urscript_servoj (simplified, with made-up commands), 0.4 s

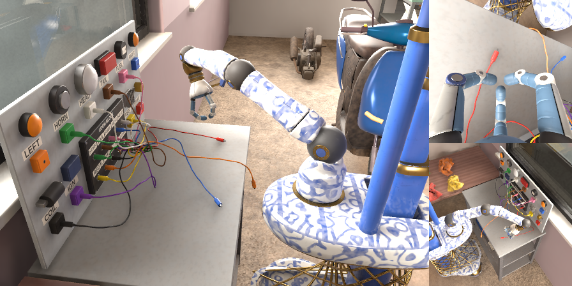R joints 24 60 -39 49 30 112 -125, 450 -296 87, -36 38 -85, 37 90 25, 15, tips 0 -16 133, 13 7 132, -13 8 132. Torso joints 420. Base. Camera 264 972 742, 11 -85 -51, -99 -13 1
servoj([0.4229, 1.0417, -0.6827, 0.8496, 0.5256, 1.9507, -2.1773])
rq_move(228)
set_thumb([0.000, -0.016, 0.133])
set_index([0.013, 0.007, 0.132])
set_middle([-0.013, 0.008, 0.132])
set_torso([0.420])
set_base([0.000, 0.000, 0.0000])

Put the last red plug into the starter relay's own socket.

servoj([0.4397, 1.0946, -0.6570, 0.8783, 0.5124, 1.8696, -2.2260])
rq_move(227)
set_thumb([0.000, -0.015, 0.132])
set_index([0.014, 0.008, 0.132])
set_middle([-0.013, 0.009, 0.132])
set_base([0.000, 0.000, 0.0001])
